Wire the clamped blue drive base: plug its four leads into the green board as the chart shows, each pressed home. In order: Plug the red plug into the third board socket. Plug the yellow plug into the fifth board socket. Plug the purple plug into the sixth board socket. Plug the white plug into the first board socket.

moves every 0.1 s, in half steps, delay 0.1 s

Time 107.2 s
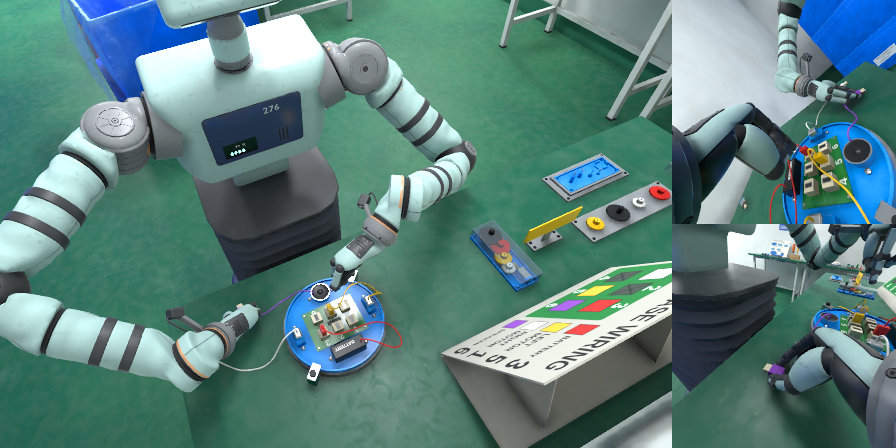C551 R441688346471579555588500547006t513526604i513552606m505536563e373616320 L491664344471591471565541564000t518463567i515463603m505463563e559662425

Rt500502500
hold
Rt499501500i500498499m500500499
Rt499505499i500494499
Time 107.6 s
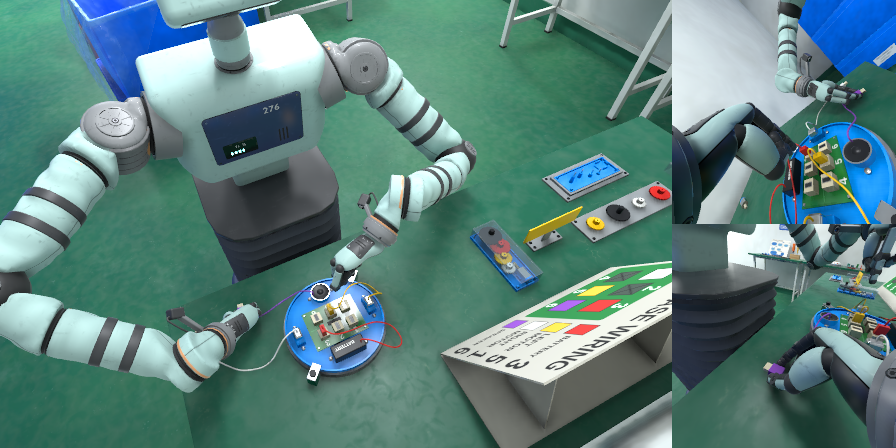C551 R441689346471579555588500547006t514526604i513553605m505537563e374616320 L492664344471591471565541564000t518463567i515463603m505463563e559662425

Rt500509497i502490497m500500497
Rt500515495i502485495
Rt501516494i503485494m500500497
Rt500515495m500500497
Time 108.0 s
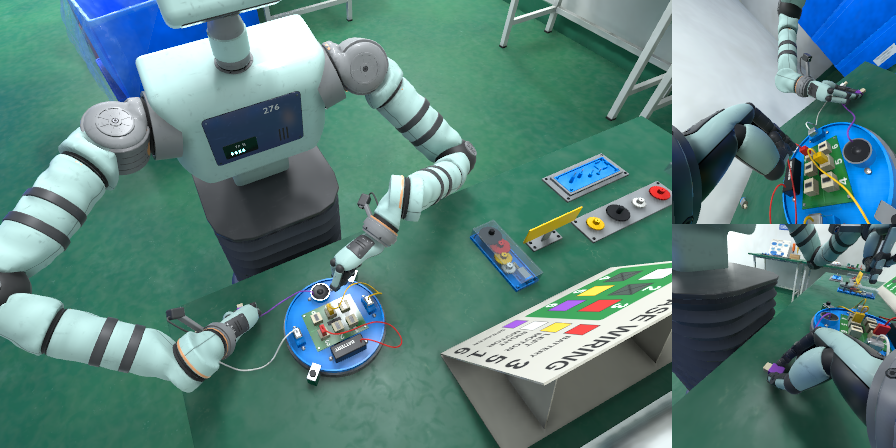C551 R441689346471579555588500547004t514527604i513551605m505537560e373617320 L491664344471591471565541564000t518463567i515463603m505463563e559662425

hold
Rm500500497
hold
hold
R498492504m500500498
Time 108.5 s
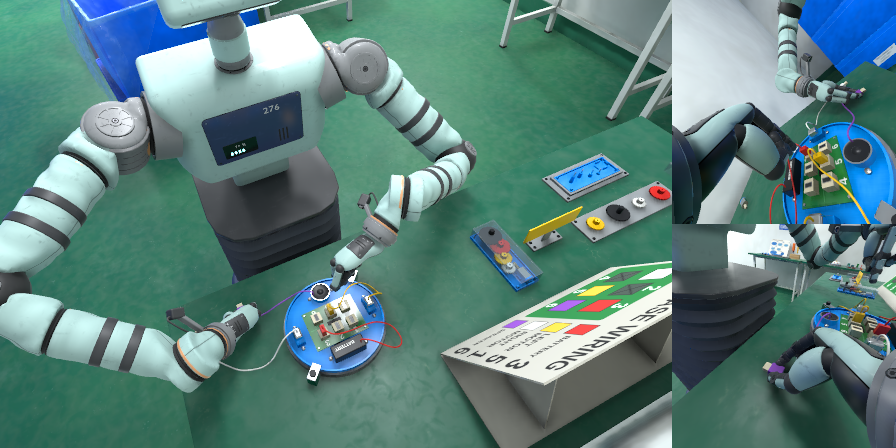C551 R441689346471579555588500547004t514528604i515551605m505537556e374616320 L491664344471591471565541564000t518463567i515463603m505463563e559662425

R498482504498500499500
R504468502496496494500t501512496i501487496m500500498
R506458501495490487500t501508498i500492498m500500498
R513454500493482477500t501506498i500494498m500501498
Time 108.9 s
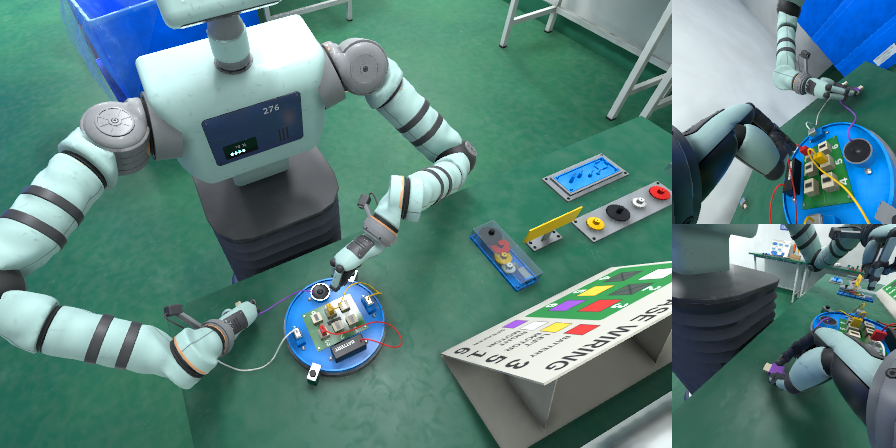C551 R441685346472580553588499548004t513528604i515551605m505537555e372614321 L491664344471591471565541564000t518463567i515463603m505463563e559662425

R522454499490474465500i500493498
R528456497487468457500
R528458497485464451500t501508498i501492498
R529460498484464449500t501510498i502490497
